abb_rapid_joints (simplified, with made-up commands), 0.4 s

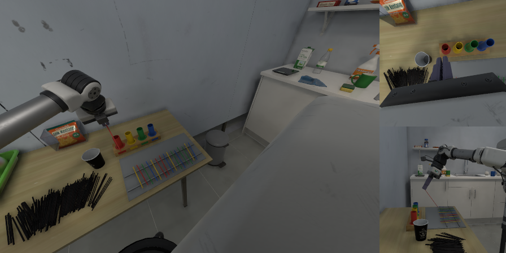R joints -52 109 75 109 92 81 120, 784 -62 242, 50 -3 -86, -4 -100 1, 3. Torso joints 519. Base. Camera 234 -56 570, 58 -50 -64, -66 -75 0
MoveAbsJ [-51.6,109.3,74.8,109.5,92.4,81.2,119.8], v10, fine, tool0;
g_MoveTo 3.0;
Set_torso [518.5];
Set_base [0.0,0.0,0.0];

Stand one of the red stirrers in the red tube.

MoveAbsJ [-52.3,107.7,72.9,113.0,109.4,75.7,115.1], v150, fine, tool0;
g_MoveTo 0.0;
Set_base [-0.1,0.1,0.0];
